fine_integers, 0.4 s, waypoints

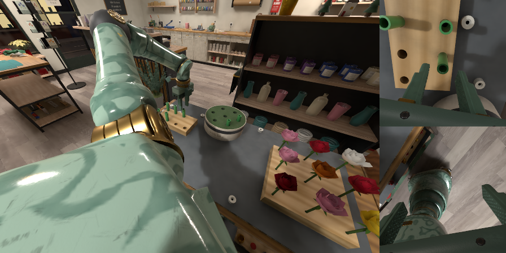R 354 -210 302, 0 0 -100, 0 -100 0, 110. L 276 649 122, -1 1 -100, 88 48 0, 39. Base. Head 70 43. Camera 102 78 511, 25 69 -68, 94 -34 0
35378,-21048,30213,-31407,39,26,11000,27605,64946,12167,-16008,-26896,-73,3889,0,0,0,12189,7420

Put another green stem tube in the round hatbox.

35396,-21057,30191,-31407,41,23,11000,27472,64945,9074,-16041,-26981,-96,3889,4,10,-7,12173,7421
